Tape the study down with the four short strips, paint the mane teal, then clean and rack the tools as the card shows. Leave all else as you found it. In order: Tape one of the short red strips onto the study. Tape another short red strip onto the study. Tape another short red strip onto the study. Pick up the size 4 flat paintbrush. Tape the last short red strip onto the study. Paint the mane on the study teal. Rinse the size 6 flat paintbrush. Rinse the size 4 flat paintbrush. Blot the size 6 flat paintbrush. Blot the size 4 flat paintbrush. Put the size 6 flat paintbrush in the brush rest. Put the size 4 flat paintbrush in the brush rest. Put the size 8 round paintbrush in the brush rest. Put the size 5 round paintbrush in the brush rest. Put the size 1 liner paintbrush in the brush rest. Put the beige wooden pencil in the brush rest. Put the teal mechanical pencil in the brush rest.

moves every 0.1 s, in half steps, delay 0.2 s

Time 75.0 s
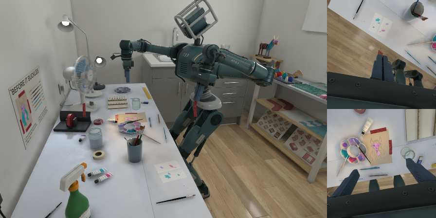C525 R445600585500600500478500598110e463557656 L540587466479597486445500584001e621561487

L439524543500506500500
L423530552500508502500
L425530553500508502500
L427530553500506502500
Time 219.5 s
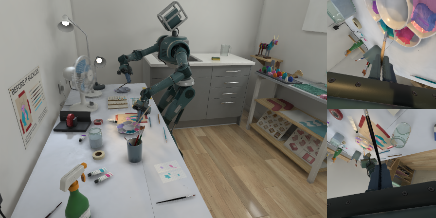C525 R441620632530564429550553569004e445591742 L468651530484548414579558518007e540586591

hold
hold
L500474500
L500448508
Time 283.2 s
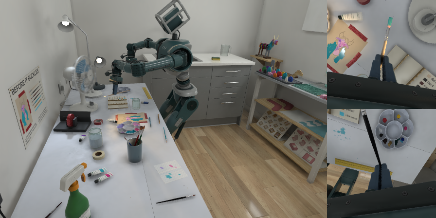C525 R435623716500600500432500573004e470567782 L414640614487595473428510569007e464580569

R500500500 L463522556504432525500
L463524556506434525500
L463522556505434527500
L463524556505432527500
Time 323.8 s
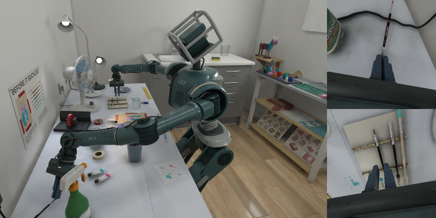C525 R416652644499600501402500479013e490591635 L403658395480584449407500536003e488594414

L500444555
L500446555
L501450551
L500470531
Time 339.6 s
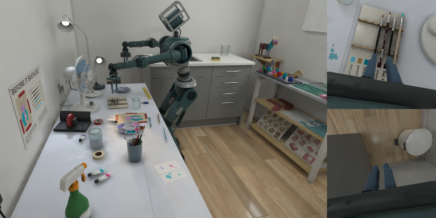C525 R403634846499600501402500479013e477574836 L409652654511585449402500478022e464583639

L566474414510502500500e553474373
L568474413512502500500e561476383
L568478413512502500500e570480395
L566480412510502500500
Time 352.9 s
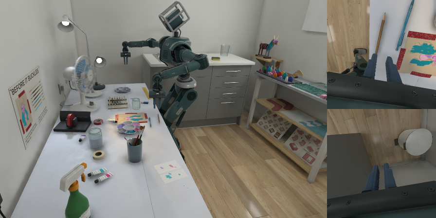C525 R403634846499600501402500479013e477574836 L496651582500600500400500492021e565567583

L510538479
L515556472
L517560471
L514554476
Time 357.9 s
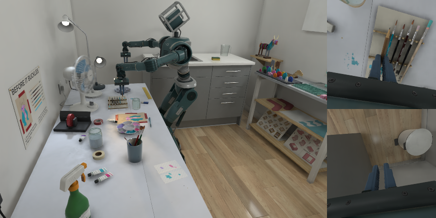C525 R403634846499600501402500479013e477574836 L425655645500600500403500478006e484581603

L500540500
L500530500500502500500
L500522500e497502506
L500520500
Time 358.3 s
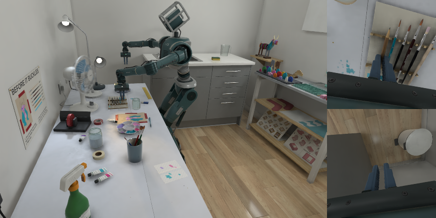C525 R403634846499600501402500479013e477574836 L425664645500600500402500479006e484586604

hold
L500504500
hold
hold
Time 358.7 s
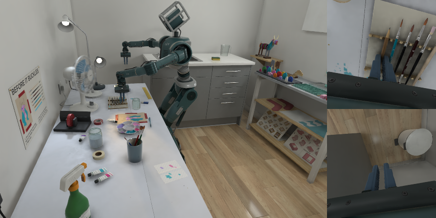C525 R403634846499600501402500479013e477574836 L425666645500600500402500479006e483586605

L500500500500500500510
L500500500500500500506
hold
hold
hold
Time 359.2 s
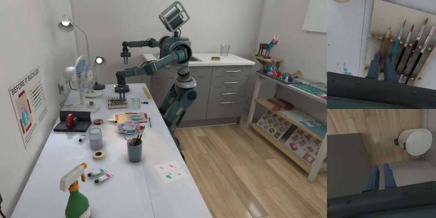C525 R403634846499600501402500479013e477574836 L425666645500600500402500479012e483586605

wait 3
L500484500500500500510
L500466500
L502446498
L508436491
L522438465
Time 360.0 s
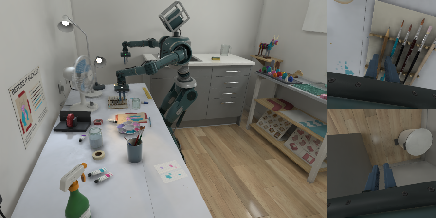C525 R403634846499600501402500479013e477574836 L425662645500600500402500479022e484583603

L541450438500502500500
L554458422e567470441
L557464419500504500500e571470446
L557470417
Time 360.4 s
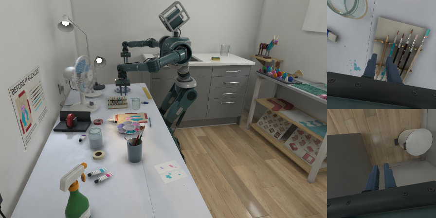C525 R403634846499600501402500479013e477574836 L431649636500600500402500480022e494577593

L560476415500504498500
L560482415
L560490413500502500500
L560498411500502500500
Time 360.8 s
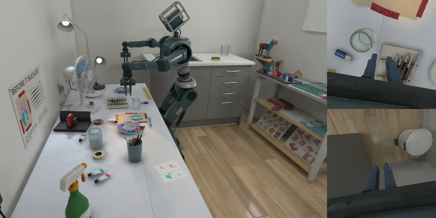C525 R403634846499600501402500479013e477574836 L443643618500600500402500482022e511573584

L560500411500504500500
L560502413
L560504413500502498500
L560510413500502498500
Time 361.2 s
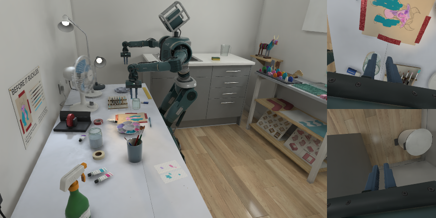C525 R403634846499600501402500479013e477574836 L456642600500600500401500485022e530572579

L560516413500504500500
L560524413
L558528415500502500500
L558530415500502500500
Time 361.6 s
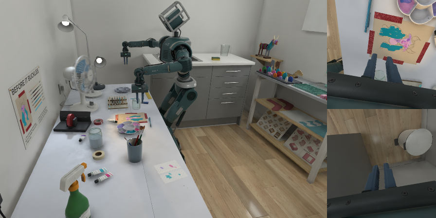C525 R403634846499600501402500479013e477574836 L469645581500600500401500487022e544571579

L553528420
L533518449500502500500
L513508482
hold
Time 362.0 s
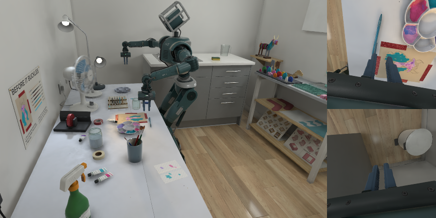C525 R403634846499600501402500479013e477574836 L481651564500600501401500488022e550570579

hold
hold
hold
L498500502
L498500502
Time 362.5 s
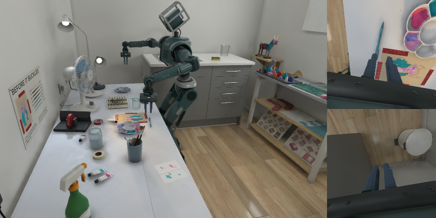C525 R403634846499600501402500479013e477574836 L482651563500600501401500489022e550570579

hold
hold
L508524489
L514550476
L519562471
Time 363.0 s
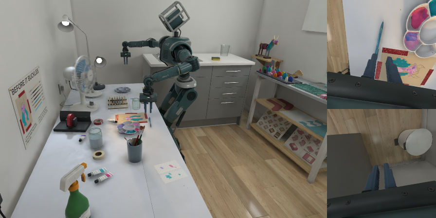C525 R403634846499600501402500479013e477574836 L481652563500600500401500489022e550570579

L517558473498502502500
L511548482
L506540491500500500500
L501532496
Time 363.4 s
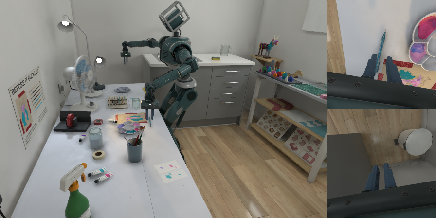C525 R403634846499600501402500479013e477574836 L485664558500600500401500490022e547572579

L500528498
L502516500
L500506500
hold
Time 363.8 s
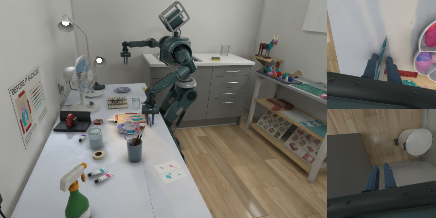C525 R403634846499600501402500479013e477574836 L486670557500600500401500489022e545574579

hold
L500502502500500500478
L500500502
hold
L500498500
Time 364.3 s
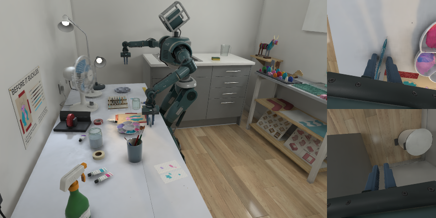C525 R403634846499600501402500479013e477574836 L486670557500600500401500489013e545574579

hold
hold
hold
L500476500
L500454502
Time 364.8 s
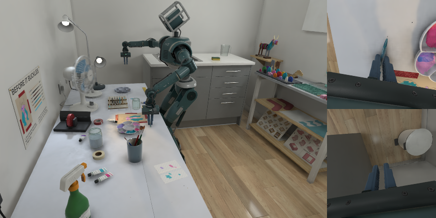C525 R403634846499600501402500479013e477574836 L486670557500600500401500489007e545574579

L496442509
L486442520
L472442544
L460444566500498498500
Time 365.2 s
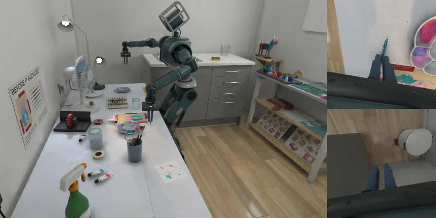C525 R403634846499600501402500479013e477574836 L485661558500600500401500489007e549571579

L451446579
L449450580500496500500
L449458582
L446466584500496500500
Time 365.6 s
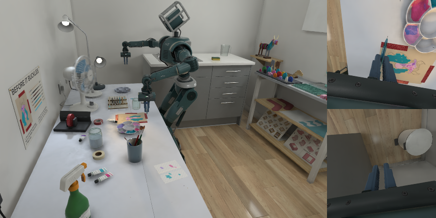C525 R403634846499600501402500479013e477574836 L476649572500600500401500488007e547571579

L444478586
L444488588500498500500
L443494589500496500500e426508505
L441498591e419508510
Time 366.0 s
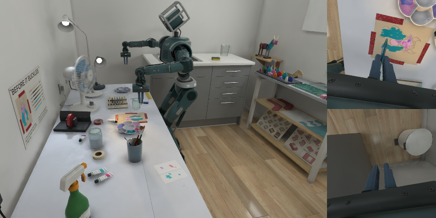C525 R403634846499600501402500479013e477574836 L464643590500600500401500485007e536573579

L441502591500498500500e418510514
L443506591502498500500e417512520
L441508589502496500500
L441514589500496500500
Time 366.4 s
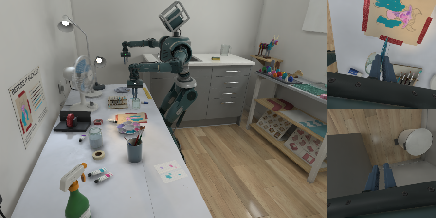C525 R403634846499600501402500479013e477574836 L452642610500600500401500483007e518575582

L443522589
L444526588500498500500
L442530587500496502500
L447530582500496502500
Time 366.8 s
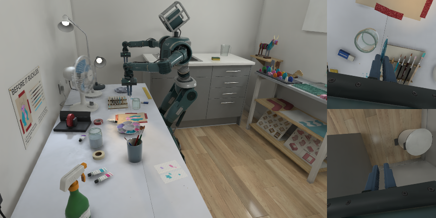C525 R403634846499600501402500479013e477574836 L439646629501600500402500481007e500580590

L466518553
L489506518e483498513
L500500500502500500500
hold
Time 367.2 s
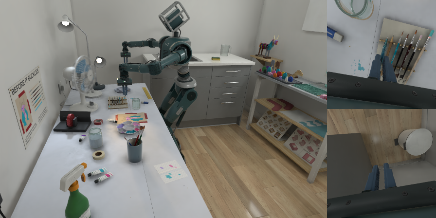C525 R403634846499600501402500479013e477574836 L430651643500600499402500479007e490583598

hold
hold
hold
L500500498
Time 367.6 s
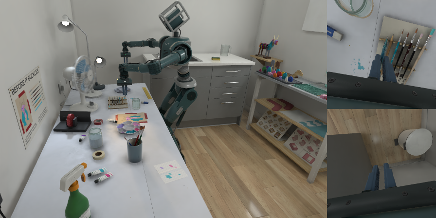C525 R403634846499600501402500479013e477574836 L430651642500600500402500479007e490582598

hold
L500500498
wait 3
L502522500
L502544500500498500500
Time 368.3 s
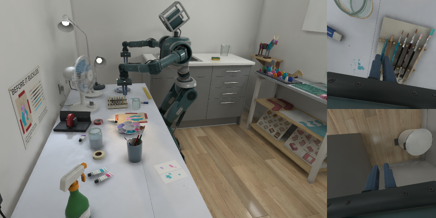C525 R403634846499600501402500479013e477574836 L431651642500600500402500479007e490582597

L502554502
L500550502
L500540500
L500528500500498500500
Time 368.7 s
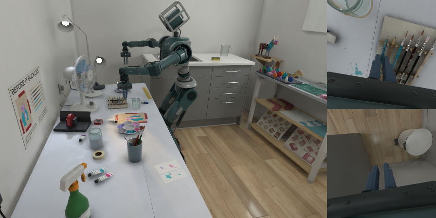C525 R403634846499600501402500479013e477574836 L431661642500600500402500478007e490587599

L500522500
L500518500
L500512500
hold
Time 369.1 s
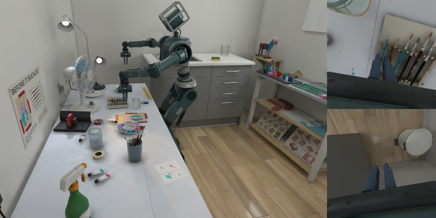C525 R403634846499600501402500479013e477574836 L431666642500600500403500477007e490589600

hold
hold
L500502500498500500510
L500500500498500500505
hold
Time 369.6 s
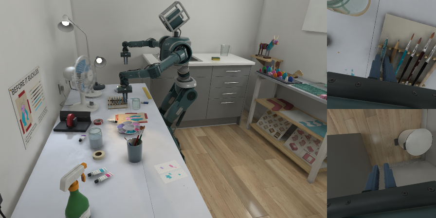C525 R403634846499600501402500479013e477574836 L431666642500600500403500478007e490590600

hold
L500500500
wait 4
L500484500
L500466500
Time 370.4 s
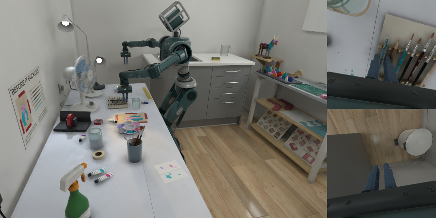C525 R403634846499600501402500479013e477574836 L431666642500600500403500478012e489590600

L500444500e502470488
L506430501e505464485
L520416504e512462480
L533414506e518464477
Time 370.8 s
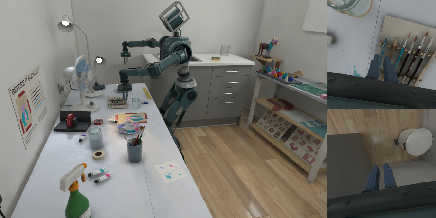C525 R403634846499600501402500479013e477574836 L431658642500600500403500478012e490584598

L526444505e513474484
L510480502
hold
hold
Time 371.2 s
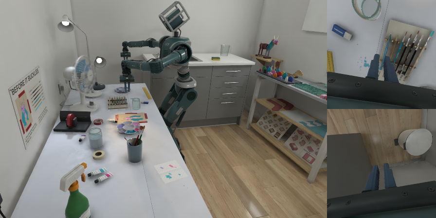C525 R403634846499600501402500479013e477574836 L436644643500600500403500477012e493579595

hold
hold
L500502500
L500502502
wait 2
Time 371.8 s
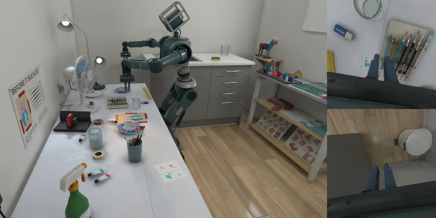C525 R403634846499600501402500479013e477574836 L436644643500600500403500477012e492579595

hold
R500500500500500500540 L514488502500500500540
R500500500500500500540 L526474505500500500540
R500500500500500500540 L532468506500500502540
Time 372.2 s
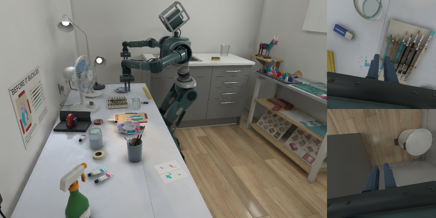C525 R403634846499600501402500479016e477574836 L437643644501600500403501477015e493579594

R500500500500500500535 L532468506500500500535
L532468506
L530470505
L520482504
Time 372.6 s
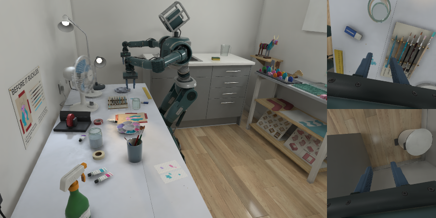C525 R403634846499600501402500479052e477574836 L443636645500600500403500477051e496576592

hold
hold
hold
hold
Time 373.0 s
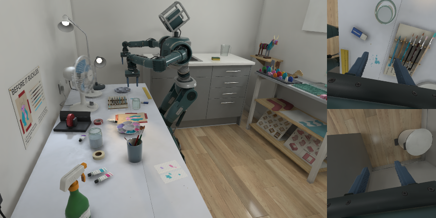C525 R403634846499600501402500479060e477574836 L446634645500600500403500477059e497576591

hold
hold
hold
hold
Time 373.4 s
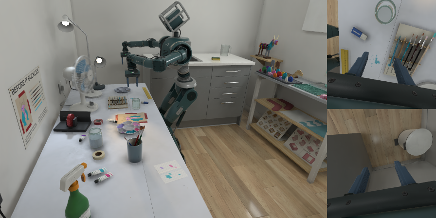C525 R403634846499600501402500479060e477574836 L446634645500600500403500477059e497576591

hold
hold
hold
hold
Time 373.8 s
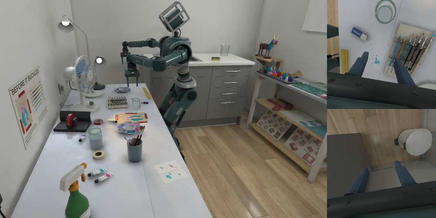C525 R403634846499600501402500479060e477574836 L446634645500600500403500477059e497576591

done
